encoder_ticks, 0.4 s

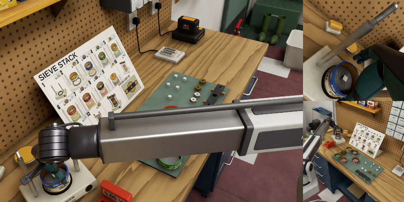R joints -44 89 288 -34 -72 54, 715 505 109, -2 -14 -99, 99 -13 0, 93, tips 15 -7 122, 24 101 120, 6 102 123, -9 31 77, -18 32 69. Torso joints 700. Base. Camera 179 751 794, 46 -62 -64, -80 -60 0
1552,3064,288,1656,1224,2667,93,15,-7,122,24,101,120,6,102,123,-9,31,77,-18,32,69,700,0,0,2048

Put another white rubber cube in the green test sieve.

1552,3095,289,1662,1199,2648,93,15,-7,122,24,102,120,6,102,123,-9,31,77,-18,32,70,700,0,0,2048
